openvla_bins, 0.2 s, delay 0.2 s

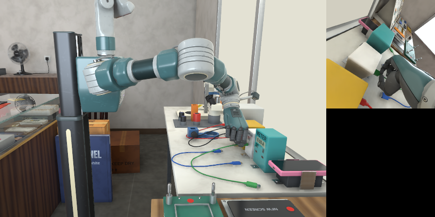R 270 136 846, -2 97 25, 7 25 -97, 0, tips 14 40 106, 19 54 109, 6 45 63, -10 43 56, -22 42 51. Base. Camera 358, 1 -97 -22

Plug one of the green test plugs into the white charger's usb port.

128 128 128 128 128 128 0 128 128 128 128 128 128 128 128 128 128 128 128 128 128 128 128 128 128
